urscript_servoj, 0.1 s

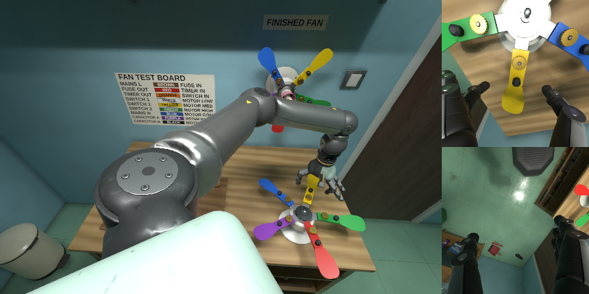R joints -37 144 47 102 -75 38 54, 523 -270 459, 0 0 -100, 0 100 0, 126, tips 0 -75 145, 23 74 147, 0 74 147, -23 74 147. L joints 83 38 -99 64 -73 0 62, 633 333 144, 4 -2 -100, -59 81 -3, 92, tips 0 57 146, 23 -100 131, 0 -53 147, -23 -103 129. Torso joints 877. Base. Head 64 42. Camera 93 75 790, 32 66 -67, 90 -44 0
servoj([-0.6522, 2.5049, 0.8205, 1.7782, -1.3165, 0.6560, 0.9504]) # right
rq_move(0) # right
set_thumb([0.000, -0.075, 0.145]) # right
set_index([0.023, 0.074, 0.147]) # right
set_middle([0.000, 0.074, 0.147]) # right
set_ring([-0.023, 0.074, 0.147]) # right
servoj([1.4402, 0.6708, -1.7280, 1.1149, -1.2684, 0.0077, 1.0880]) # left
rq_move(68) # left
set_thumb([0.000, 0.057, 0.146]) # left
set_index([0.023, -0.100, 0.131]) # left
set_middle([0.000, -0.053, 0.147]) # left
set_ring([-0.023, -0.103, 0.129]) # left
set_torso([0.877])
set_base([0.000, 0.000, 0.0000])
set_head([1.1138, 0.7387])

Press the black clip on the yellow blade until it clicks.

servoj([-0.6513, 2.5043, 0.8209, 1.7796, -1.3168, 0.6559, 0.9512]) # right
servoj([1.4042, 0.7212, -1.6287, 1.2073, -1.3119, -0.0701, 1.4810]) # left
rq_move(110) # left
set_thumb([0.000, 0.055, 0.146]) # left
set_index([0.023, -0.102, 0.130]) # left
set_middle([0.000, -0.043, 0.146]) # left
set_ring([-0.023, -0.102, 0.130]) # left
set_base([0.000, 0.000, 0.0002])
